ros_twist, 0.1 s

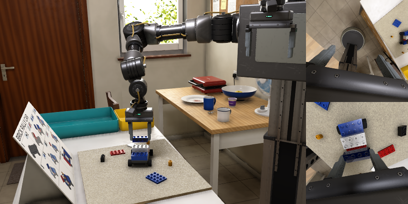R 350 -494 108, 0 0 -100, 53 -85 0, 62. L 316 -15 465, 0 0 -100, 0 -100 0, 110. Base. Camera 1257 219 560, -79 -56 -25, -57 82 -3

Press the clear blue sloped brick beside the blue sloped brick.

right_twist: {linear: {x: 0.009, y: 0.008, z: -0.053}, angular: {x: 0.00, y: 0.00, z: 0.00}}
right_gripper: {position: 0.053}
left_twist: {linear: {x: 0.000, y: 0.000, z: 0.000}, angular: {x: 0.00, y: 0.00, z: 0.00}}
left_gripper: {position: 0.110}
cmd_vel: {linear: {x: 0.000, y: 0.000}, angular: {z: 0.00}}
